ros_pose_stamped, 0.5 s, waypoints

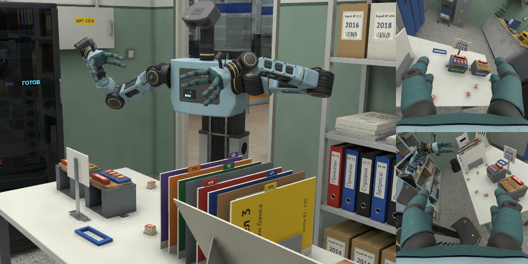R 322 -313 407, 31 88 -36, 80 -44 -40, 112, tips 19 -66 131, 19 66 131, -19 66 131, -19 -66 131. L 492 206 379, 81 -46 -38, -35 -88 33, 112, tips 19 66 131, 19 -66 131, -19 -66 131, -19 66 131. Base. Camera 1918 1075 596, -84 -50 -21, -52 86 1
right_pose: {position: {x: 0.3215, y: -0.3135, z: 0.4071}, orientation: {x: -0.761, y: -0.319, z: -0.378, w: 0.419}}
right_gripper: {position: 0.1117}
right_thumb: {thumb_x: 0.0186, thumb_y: -0.0658, thumb_z: 0.1312}
right_index: {index_x: 0.0186, index_y: 0.0657, index_z: 0.1312}
right_middle: {middle_x: -0.0186, middle_y: 0.0657, middle_z: 0.1312}
right_ring: {ring_x: -0.0186, ring_y: -0.0657, ring_z: 0.1312}
left_pose: {position: {x: 0.4924, y: 0.2056, z: 0.3787}, orientation: {x: 0.827, y: -0.064, z: 0.505, w: 0.237}}
left_gripper: {position: 0.1117}
left_thumb: {thumb_x: 0.0186, thumb_y: 0.0661, thumb_z: 0.1310}
left_index: {index_x: 0.0186, index_y: -0.0661, index_z: 0.1310}
left_middle: {middle_x: -0.0186, middle_y: -0.0661, middle_z: 0.1310}
left_ring: {ring_x: -0.0186, ring_y: 0.0662, ring_z: 0.1310}
base: {forward: 0.0000, left: 0.0000, turn_left: 0.000}

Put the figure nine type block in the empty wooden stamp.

right_pose: {position: {x: 0.3231, y: -0.3089, z: 0.4079}, orientation: {x: -0.763, y: -0.320, z: -0.377, w: 0.418}}
left_pose: {position: {x: 0.4941, y: 0.2102, z: 0.3773}, orientation: {x: 0.827, y: -0.063, z: 0.505, w: 0.239}}
base: {forward: 0.0493, left: 0.0941, turn_left: -0.094}
